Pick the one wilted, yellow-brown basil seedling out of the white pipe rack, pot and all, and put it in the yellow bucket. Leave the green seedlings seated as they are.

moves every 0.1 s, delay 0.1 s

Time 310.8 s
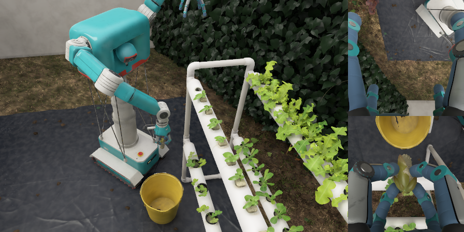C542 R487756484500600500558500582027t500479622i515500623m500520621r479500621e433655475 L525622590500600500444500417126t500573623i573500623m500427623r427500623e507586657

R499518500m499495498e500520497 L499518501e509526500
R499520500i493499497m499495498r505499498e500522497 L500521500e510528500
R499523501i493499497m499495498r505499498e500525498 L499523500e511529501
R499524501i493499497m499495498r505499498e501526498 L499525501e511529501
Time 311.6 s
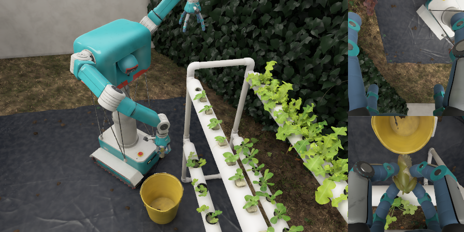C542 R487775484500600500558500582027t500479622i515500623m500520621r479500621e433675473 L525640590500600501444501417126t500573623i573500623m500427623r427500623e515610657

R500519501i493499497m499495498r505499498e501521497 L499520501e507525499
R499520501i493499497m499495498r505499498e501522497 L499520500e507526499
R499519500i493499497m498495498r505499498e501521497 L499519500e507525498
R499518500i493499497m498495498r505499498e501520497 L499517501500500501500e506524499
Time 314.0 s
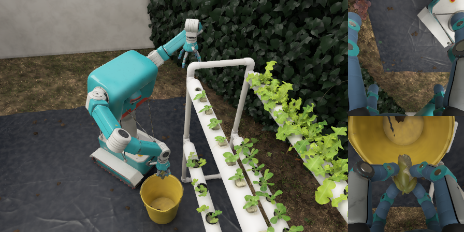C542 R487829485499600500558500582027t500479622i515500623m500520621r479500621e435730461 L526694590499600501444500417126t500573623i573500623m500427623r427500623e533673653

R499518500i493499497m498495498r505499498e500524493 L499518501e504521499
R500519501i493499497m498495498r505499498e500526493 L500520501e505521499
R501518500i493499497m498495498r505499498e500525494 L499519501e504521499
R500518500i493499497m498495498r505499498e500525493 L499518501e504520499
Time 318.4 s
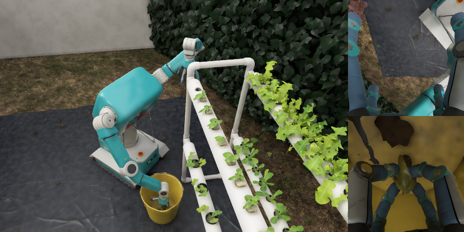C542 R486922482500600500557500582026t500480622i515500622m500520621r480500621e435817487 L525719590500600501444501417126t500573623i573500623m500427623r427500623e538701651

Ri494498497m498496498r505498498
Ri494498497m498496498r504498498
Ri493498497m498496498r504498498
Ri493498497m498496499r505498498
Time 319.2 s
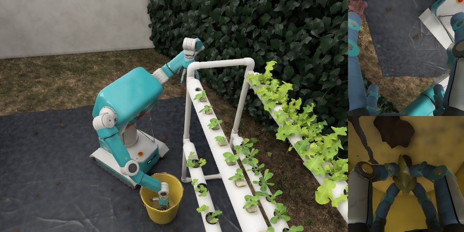C542 R487922482500600499557500582027t500480622i515500622m500520621r480500621e436817488 L525719590500600501444501417126t500573623i573500623m500427623r427500623e538701651

Ri493498497m498496498r505498498
Ri493498497m498496498r505498498
Ri494498498m498497499r504499499
Rt500501500i498499499m499499500r502499500
Rt500499500i501500500m500501500r499500500
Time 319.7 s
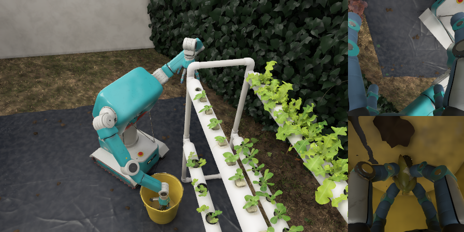C542 R487922482500600499557500582027t500480622i516500623m500520621r479500622e436817488 L525719590500600501444501417126t500573623i573500623m500427623r427500623e538701651

Rt500498500i502500500m500502500r498500500
Rt500497500i502500500m500503500r497500500
Rm500502500
Rt500499500m500501500
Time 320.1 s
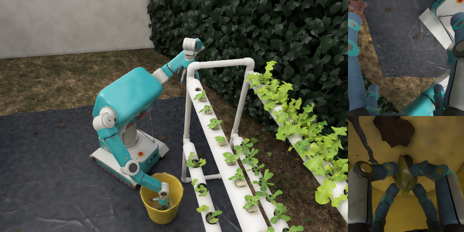C542 R487922482500600499557500582032t500477622i518500623m500523621r477500622e436817488 L525719590500600501444501417126t500573623i573500623m500427623r427500623e538701651

Rt500499500i504500500m500499500r501500500
R500498500t500497500i509500500m500502501r498500500
R500493500t500488501i517500500m500512502r489500501
R500487500t500488501i516500500m500513502r487500501
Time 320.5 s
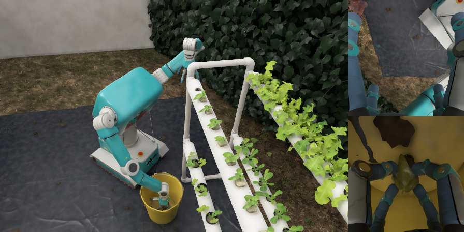C542 R487922482500600499557500582035t500475622i523500623m500523621r476500622e435817487 L525719590500600501444501417126t500573623i573500623m500427623r427500623e538701651

R499479500m500511501
R499471500t500495500
R499461500t500498500m500503500
R499454500
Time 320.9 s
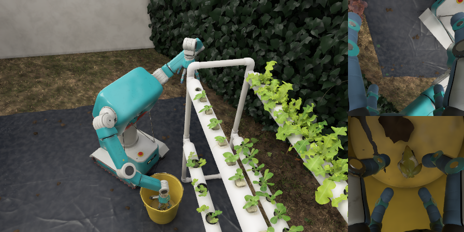C542 R487910482500600499557501582059t500464623i536500623m500536623r464500623e429813476 L525719590500600501444501417126t500573623i573500623m500427623r427500623e538701651

R499451500
R500451500
R500450500e492478476
R499450500e494477478
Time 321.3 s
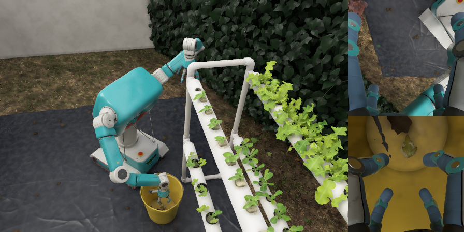C542 R487889482500600499558501582059t500463623i537500623m500536623r464500623e424804465 L525720590500600501444501417126t500573623i573500623m500427623r427500623e538701651

R497451501e493478481
R494452501t500497500i502500500m500503500r497500500e491478483
R488453501t500492500i508500500m500508500r492500500
R482455501t500493500
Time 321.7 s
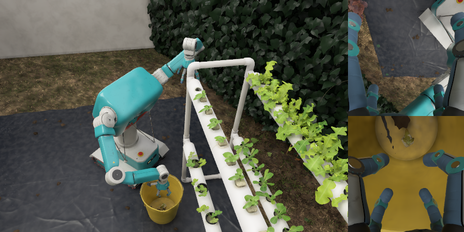C542 R484868482500600499558500582064t500461623i538500623m500538623r462500623e420794456 L525719590500600501444501417126t500573623i573500623m500427623r427500623e538701651

R480459502i506500500
R482464502
R485471501
R489477501
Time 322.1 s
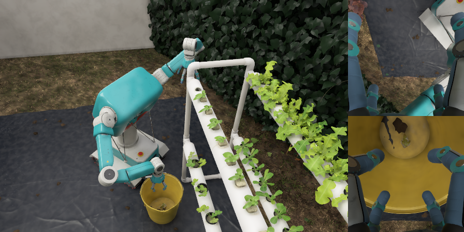C542 R477854483500600499558500582074t500456623i544500623m500544623r457500623e413786451 L525719590500600501444501417126t500573623i573500623m500427623r427500623e538701651

R494487501
R498494500
hold
hold
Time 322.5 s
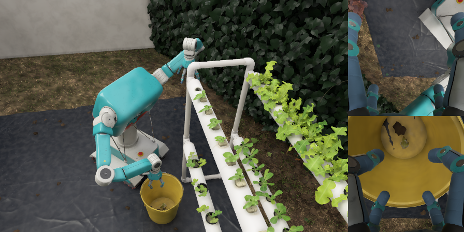C542 R475850483500600500558500582074t500456623i544500623m500544623r456500623e411784450 L525719590500600501444501417126t500573623i573500623m500427623r427500623e538701651

hold
hold
hold
hold
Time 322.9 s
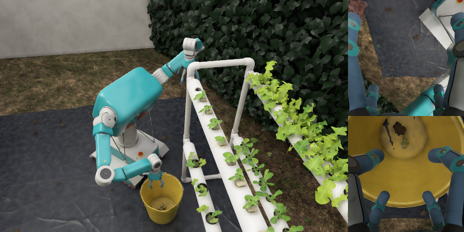C542 R475850483500600500558500582074t500456623i544500623m500544623r456500623e411785450 L525719590500600501444501417126t500573623i573500623m500427623r427500623e538701651

hold
hold
hold
hold
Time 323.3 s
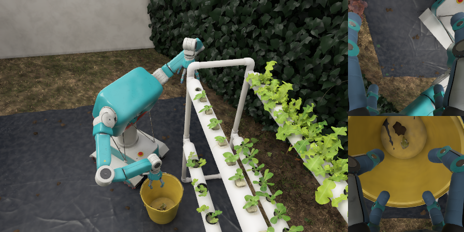C542 R475850483500600500558500582074t500456623i544500623m500544623r456500623e411785450 L525719590500600501444501417126t500573623i573500623m500427623r427500623e538701651

done
